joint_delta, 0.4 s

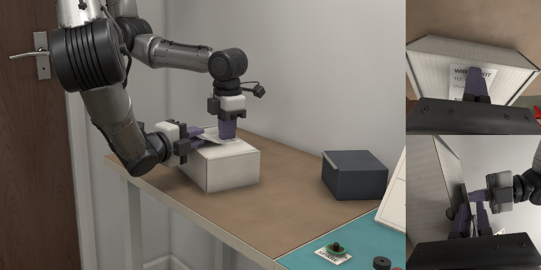R joints 14 35 -94 81 -114 -56 57, 283 -94 110, 73 68 1, -1 0 100, 14. L joints 6 -10 -37 78 -4 -88 61, 362 -46 98, 1 0 -100, 39 -92 0, 0. Torso joints 593. Base. Camera 278 -1169 480, 2 95 -32, 100 -2 0

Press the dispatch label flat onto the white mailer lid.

R465570491567487471477516 L501500503489504506498500 B500500500
